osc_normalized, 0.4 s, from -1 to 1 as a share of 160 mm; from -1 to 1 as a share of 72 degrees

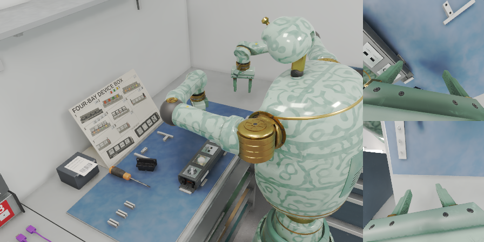R 502 -353 118, 0 -1 -100, 90 43 -1, 61. L 513 -17 102, -1 0 -100, 79 -62 -1, 102. Base. Camera -254 855 904, 59 -58 -56, -74 -67 -8

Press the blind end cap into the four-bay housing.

[0.000, 0.000, 0.000, 0.000, 0.000, 0.000, -0.11, 0.000, 0.000, 0.000, 0.000, 0.000, 0.000, -0.85, -0.255, -0.024, -0.158]
